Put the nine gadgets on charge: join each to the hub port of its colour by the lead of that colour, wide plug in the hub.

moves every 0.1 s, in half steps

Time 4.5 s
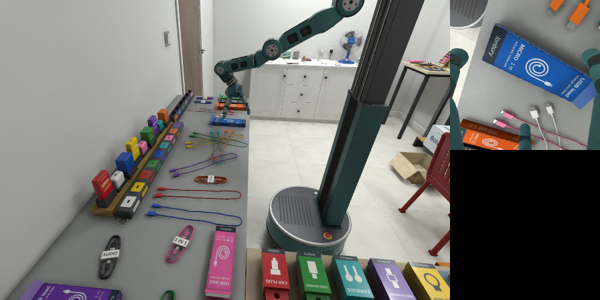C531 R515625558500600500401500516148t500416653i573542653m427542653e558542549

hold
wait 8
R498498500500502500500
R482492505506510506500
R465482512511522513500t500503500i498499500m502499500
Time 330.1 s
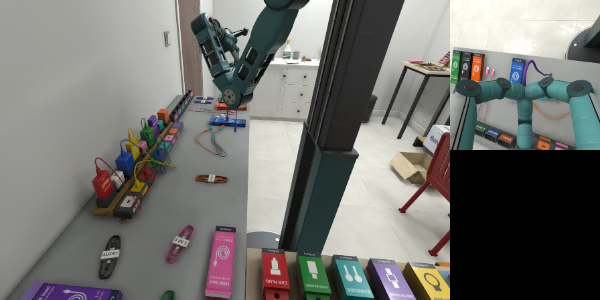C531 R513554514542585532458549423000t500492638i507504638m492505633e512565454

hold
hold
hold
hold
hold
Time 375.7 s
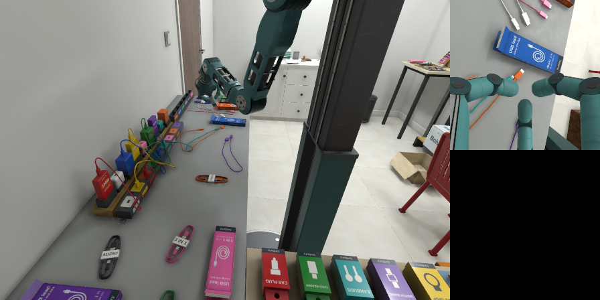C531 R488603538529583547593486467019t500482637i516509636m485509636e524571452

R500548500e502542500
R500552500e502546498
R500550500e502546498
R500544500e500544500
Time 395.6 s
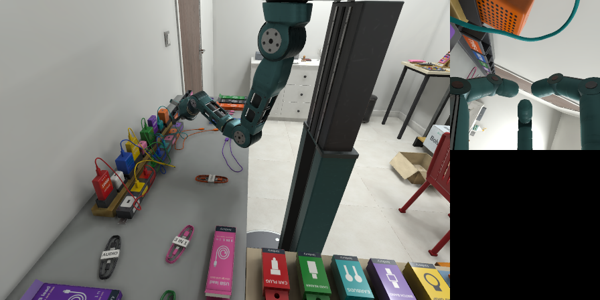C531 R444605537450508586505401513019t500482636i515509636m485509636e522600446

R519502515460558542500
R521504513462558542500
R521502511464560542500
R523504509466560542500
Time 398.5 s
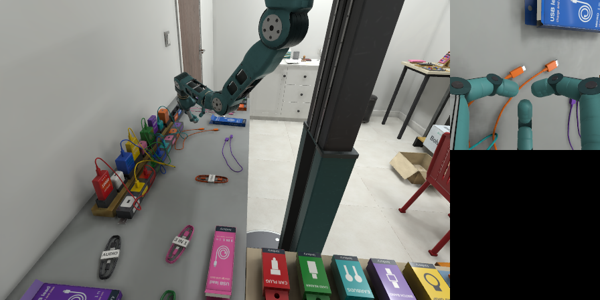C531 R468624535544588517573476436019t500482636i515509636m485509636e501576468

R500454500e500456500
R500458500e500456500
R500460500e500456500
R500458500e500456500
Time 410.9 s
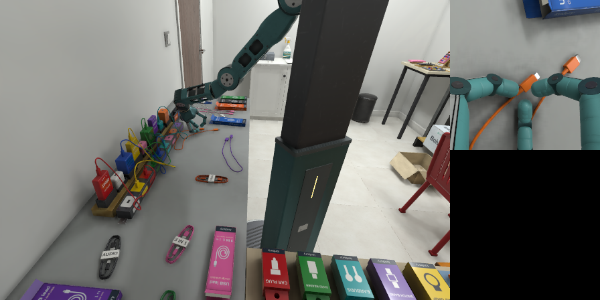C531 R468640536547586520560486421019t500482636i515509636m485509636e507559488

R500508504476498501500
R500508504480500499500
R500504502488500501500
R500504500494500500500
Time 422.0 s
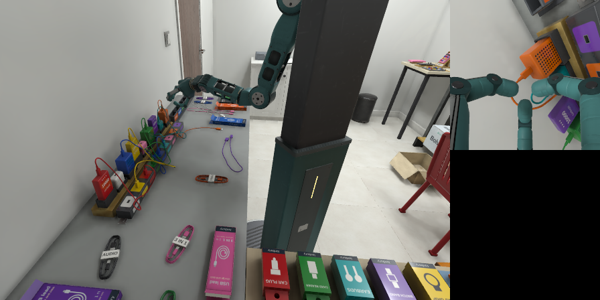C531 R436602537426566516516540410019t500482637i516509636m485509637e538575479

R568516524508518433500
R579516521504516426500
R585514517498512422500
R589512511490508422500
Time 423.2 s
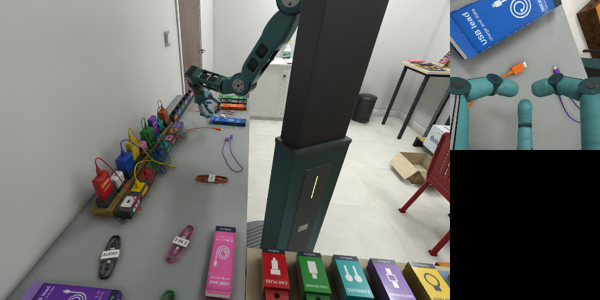C531 R489624538551586490531471409019t500482637i516509636m485509637e520566492

R520564493492498492500
R506536496
hold
R500502500
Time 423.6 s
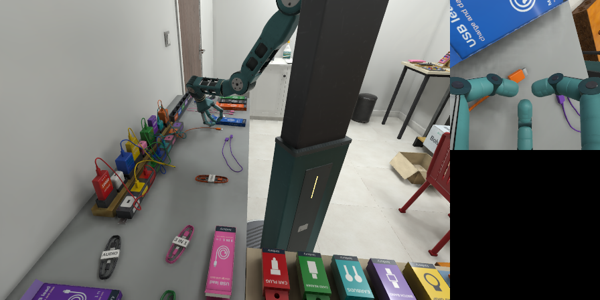C531 R491633537554583487530467411019t500482637i516509636m485509637e520565493

hold
R500502500496498498500
R502508492478494493500
R501518486461492488500
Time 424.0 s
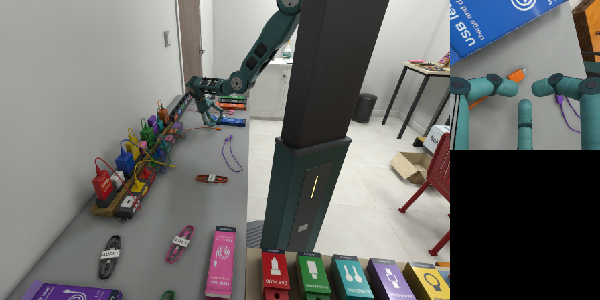C531 R492633536556581484531461414019t500482637i516509636m485509637e518564494

R501522488467494492500
R500524494
R500518496
R500510492
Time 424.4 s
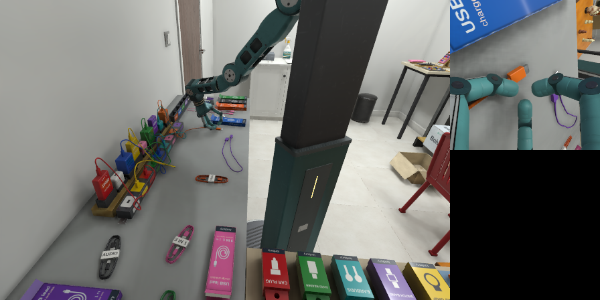C531 R492638534559576473532448421019t500482637i516509636m485509637e513558500

R497504486
R495502478
R492500472
R492500470
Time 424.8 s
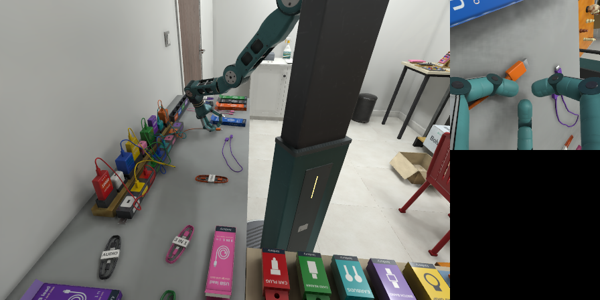C531 R491638530559576474532448421019t500482637i516509636m485509637e513560497

R492500472
R495500476
R495500482
R497498490502502500500
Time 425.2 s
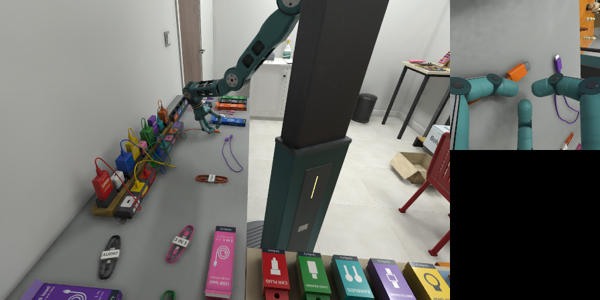C531 R490638525559576474532448421019t500482637i516509637m485509637e514561494

R498490502510516501500
R499484512520532505500
R499490516527540508500
R501502516529542508500
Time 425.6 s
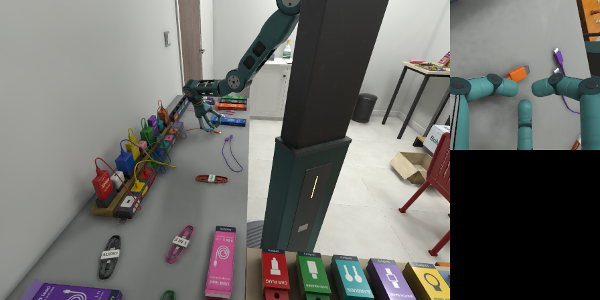C531 R489636527552581473518459411019t500482637i516509636m485509637e516563493

R499504516528542506500
R499498516526540506500
R499496510518524503500
R500498504
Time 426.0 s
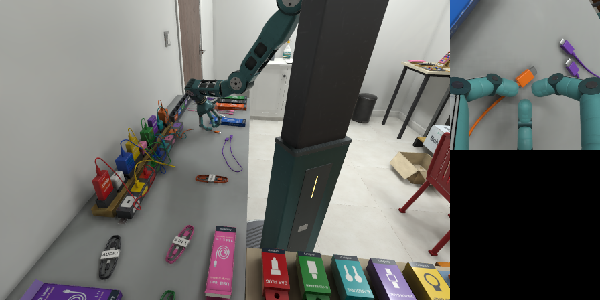C531 R489637530541588476495476403019t500482637i516509637m485509637e518564492

R498500500500502500500
R500500500
R500500500500500500500
R502502500500498500500
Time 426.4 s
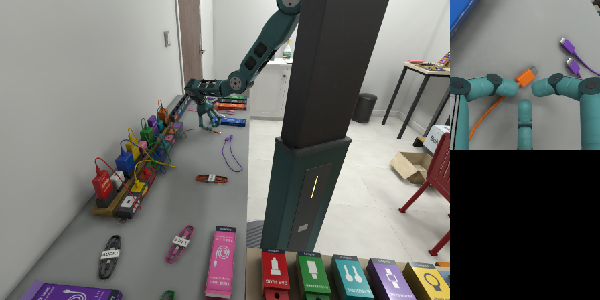C531 R488637530541588476494476403019t500482637i516509636m485509637e518564493

R504512500500494500500
R508522502500492500500
R506522502
R504516502
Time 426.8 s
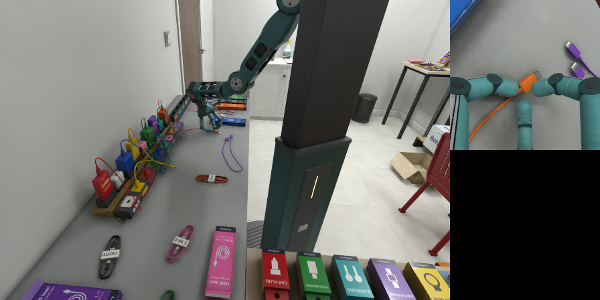C531 R490640530542588478498476403019t500482637i516509636m485509637e518564492

R500510500
R500508500
R498506500
R500506500t500503500i498499500m502499500
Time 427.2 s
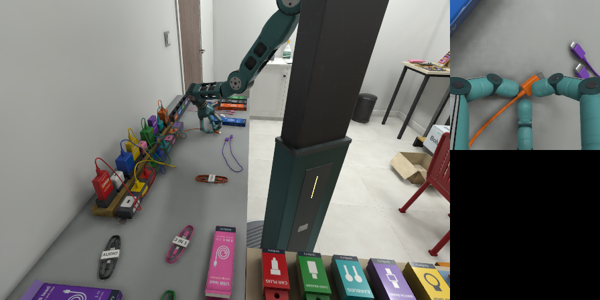C531 R490642530542588478498476403019t500482636i516509636m485509636e517564493

Rt500505500i496497500m504498500
hold
R502506502500500498500t500504500i496497500m504498500
Rt500504500i495497500m504498501
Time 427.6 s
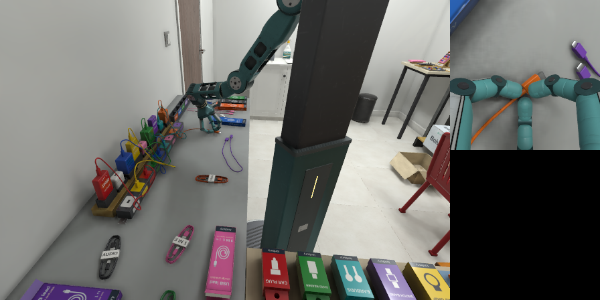C531 R489642530542588478498476403010t500487636i512507637m488507636e517564493

Rt500504500
Rt500504500i495497500m503498501
Rt500499500m499500500
Rt500499499i496497500
Ri496497500
R502506498t500504498i497498498m505497497
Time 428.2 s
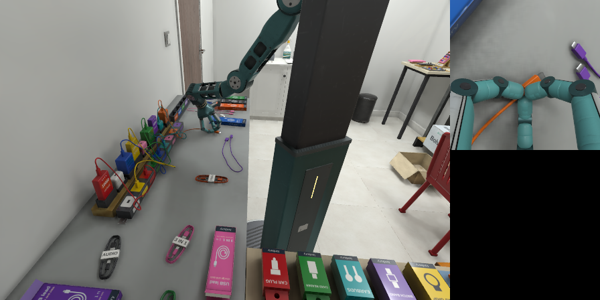C531 R489642530542588478498476403005t500489636i508504636m489506637e517563493

Rt500506497i495497496m508495495
Rt500508496i492496494m511494493
hold
hold
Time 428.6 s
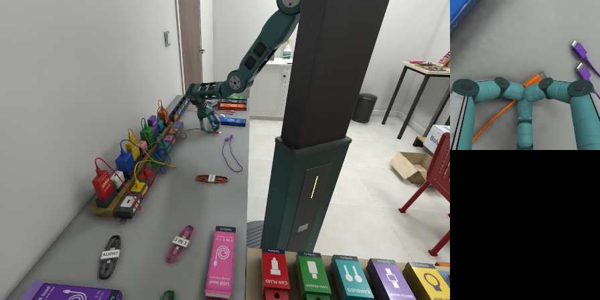C531 R489642530542588478498476403001t500490637i506503634m491505637e517564493

R504504500t500507495
hold
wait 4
R504498500
R504492500
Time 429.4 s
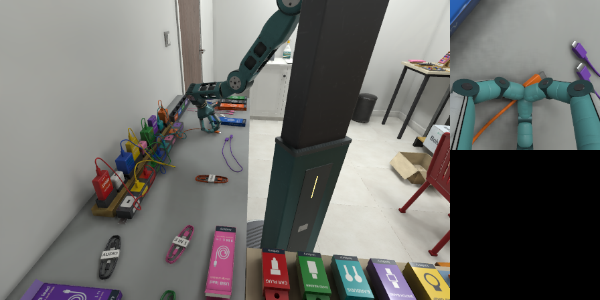C531 R489642530542588478498476403001t500490637i506503634m491505637e517564493

R502484500t500506496i495497497m508495494
R500478500t500505497i496498498m507496495
R500474500
R500472498
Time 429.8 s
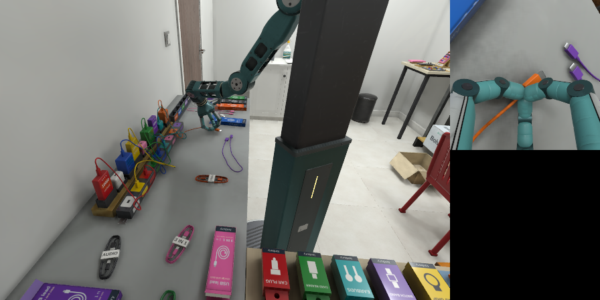C531 R490638530542588478498476403001t500490637i506503635m491505637e519565492

R500482500t500506496i496498497
R500494500
hold
hold
hold
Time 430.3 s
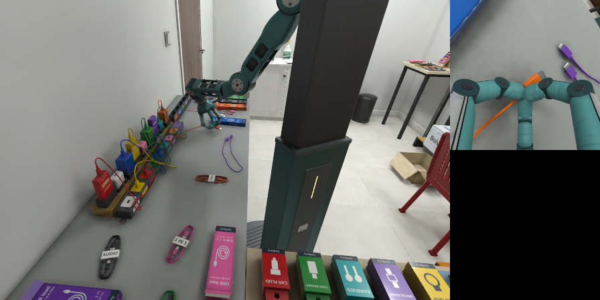C531 R490636530542588478498476403001t500490637i506503635m491505637e519565492

R496472504504496504500t500508495i493496495m510494492
R489450511513492509500t500509494i492495494m512493491
R475450521533480522500i491495493m512493490
R464466530552468533500t500511493i490494492m513492489
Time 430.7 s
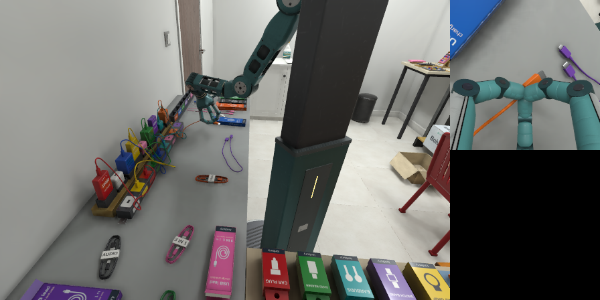C531 R488629532539591485503482402001t500491637i506503635m491505637e524568488

R458476534558460541500t500512491i488493490m515491487
R456482533559456545500t500513490i487493488m516491485
R453486527555452547500
R451486519549450549500
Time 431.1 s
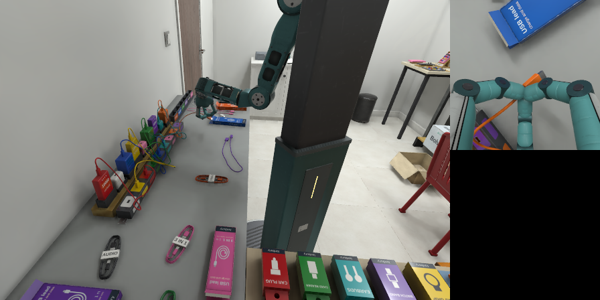C531 R477624541504594535532532411000t500491637i505503635m491505637e540575476

R444482505539448554500
R440480493526450561500
R439484477504460564500
R440490469482470563500
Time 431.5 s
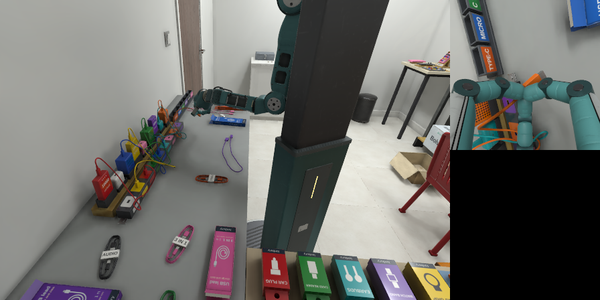C531 R464620540455577545538562431000t500491637i505503635m491505637e553577470

R440496461462482562500i487493489m516491486
R439502455447492559500t500510493i491495493m513493490
R435510448449500549500
R428522438458502534500
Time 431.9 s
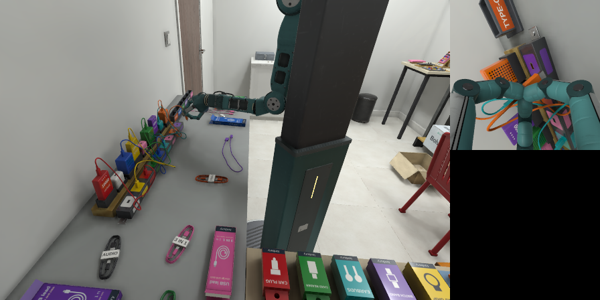C531 R450620531424562519520550416000t500491637i505503635m491505638e552577471

R430524434473502520500
R440518439
R462510458
R483504479500500502500
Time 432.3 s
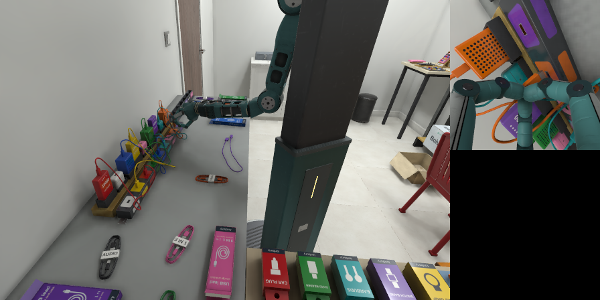C531 R438623519419557512515541410000t500491637i505503635m491505638e546576473

hold
hold
hold
hold
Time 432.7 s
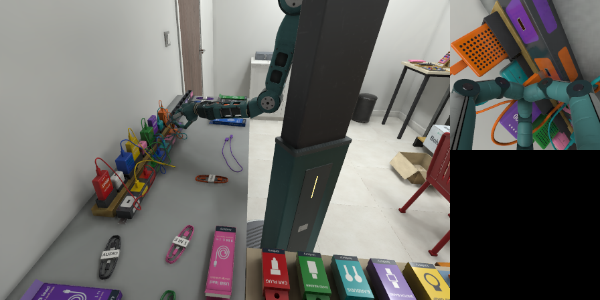C531 R438623518418556512515541410000t500491637i505503635m491505638e545576473

hold
R498504498496498500500
R498508494494498502500
R498508496
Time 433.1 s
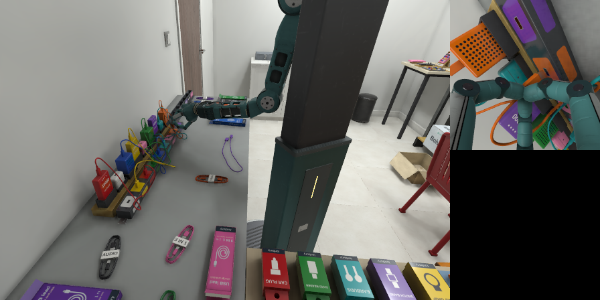C531 R437624517418556511516540410000t500491637i505503635m491505638e545576473

R496508496
R494506498
R496506498
R496504498
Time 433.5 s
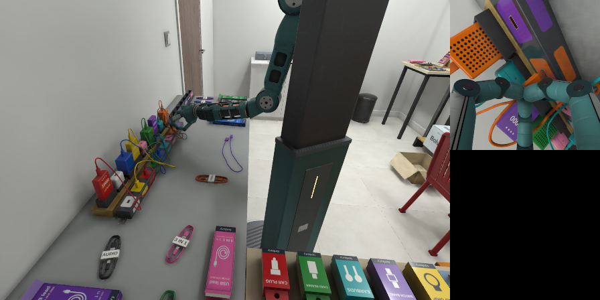C531 R436626517418556510515539409000t500491637i505503635m491505638e544576473

R498506498
R498508500
R500508500t500511492i489494491m514492488
R500510500t500512491i488493490m515491486
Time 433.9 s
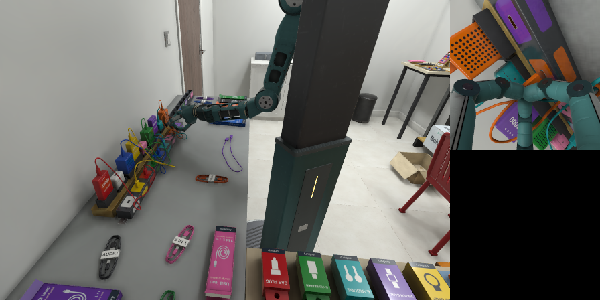C531 R436626517417555510515540409000t500491637i505503635m491505638e543576473

R500512500t500513490i487492489m517490485
hold
R502512498
hold
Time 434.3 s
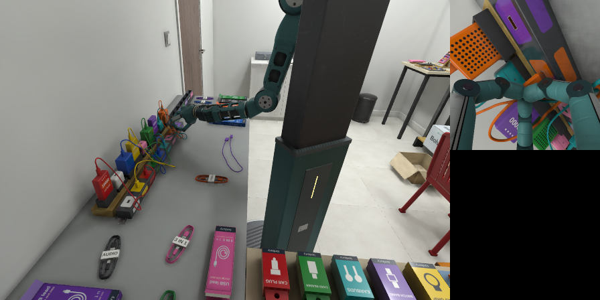C531 R436626517417555511515540409000t500491637i505503635m491505638e543576474

hold
R502516498t500516487i484491485m519489481
R504520498t500522480i477487474m527485469
R504524498t500524477i475485470m529483465
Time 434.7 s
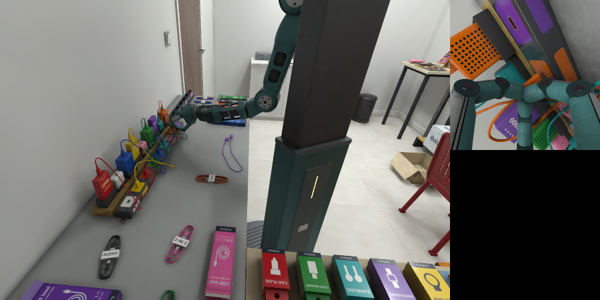C531 R436627517417555511515540409000t500491637i505503635m492505638e543576474

R506528498i474485469m529483464
R502526498
R502526498
R502530498
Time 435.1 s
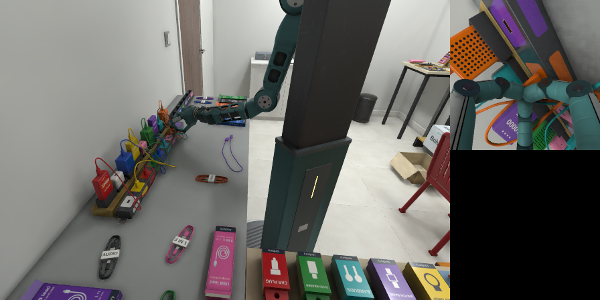C531 R436628517417554511514540410000t500491637i505503634m492505637e542576474

R502534498
hold
hold
hold
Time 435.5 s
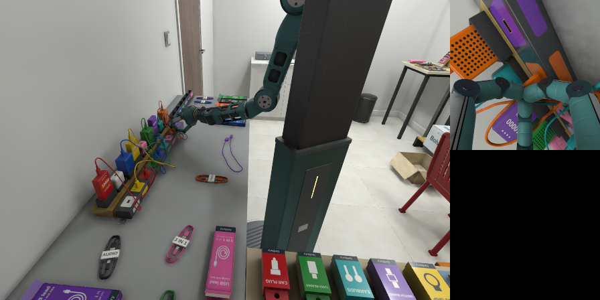C531 R436628517416553511514540410000t500491637i505503634m492505637e541576474

R502522498
R502512498i475485470
R502506498t500518484i481489480m523487475
R502502498t500505494i495497494m508495491
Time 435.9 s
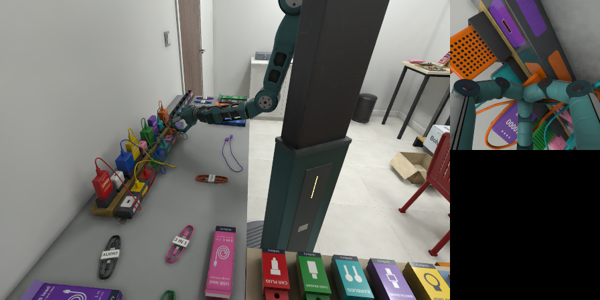C531 R436628517417555510515540409000t500491637i505503635m492505638e543576473

Rt500495499i507504501m496502498
Rt500493499i509505502m494503499
R502498500t500492500i510506503m493504500
R506494500t500495501i506504503m495503501
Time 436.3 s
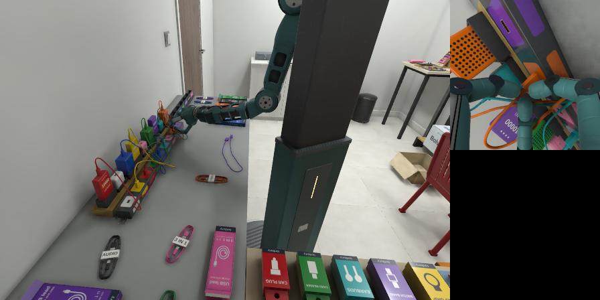C531 R437628517418556510515539409015t500484636i513508636m486508636e543576473

R510492499t500499500i502501501m499501500
R516490499t500499500i501501500m499501500
R524482497
R534478496
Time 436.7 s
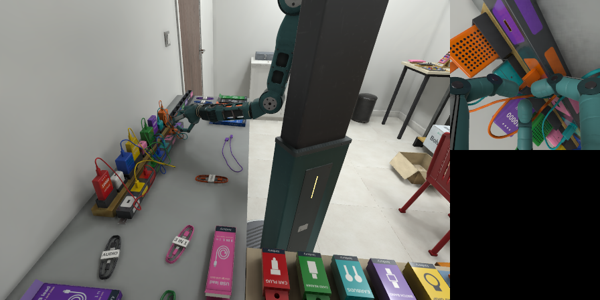C531 R441625516418556510515539409019t500482636i515509636m485509636e547577472

R542472496
R544470495
R530480496
R512492499
